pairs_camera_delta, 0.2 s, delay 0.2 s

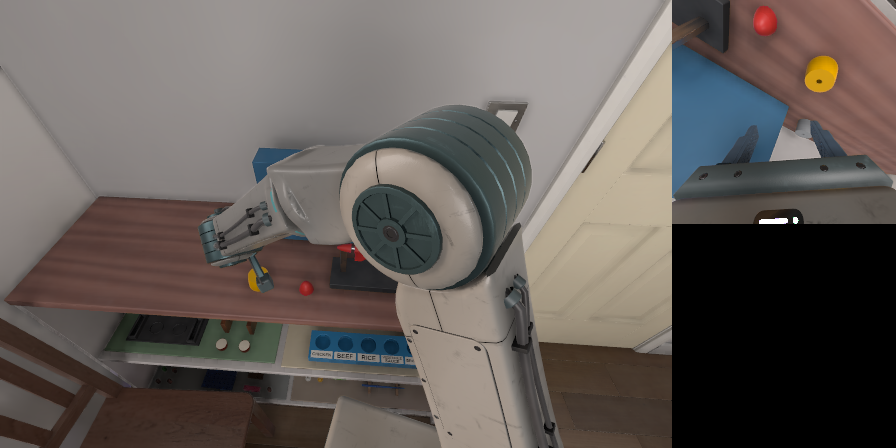R -165 36 692, 0 6 100, -84 55 -3, 74. Base. Head 17 46. Camera 1493, 0 -70 -72

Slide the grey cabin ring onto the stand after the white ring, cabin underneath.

position x=-77 y=-36 z=+57 rotation rx=+0.9 ry=-0.8 rz=+17.4 | base forward=+0 left=+0 turn_left=+0.0
